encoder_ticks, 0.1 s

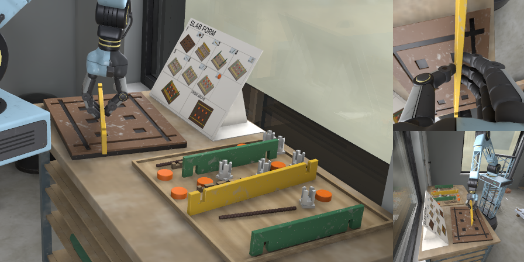R joints -4 43 23 111 -19 33 -103, 606 249 898, -8 6 -99, -78 62 10, 5, tips 0 -16 175, 30 12 178, 0 13 178, -30 13 178. Torso joints 570. Camera -492 -1059 1556, 70 60 -39, 67 -74 6
1998,2540,2305,3312,1827,2420,874,5,0,-16,175,30,12,178,0,13,178,-30,13,178,570

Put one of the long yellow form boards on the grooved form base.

1950,2563,2314,3274,1819,2437,865,0,0,17,155,30,-6,170,0,-6,170,-30,-5,170,570
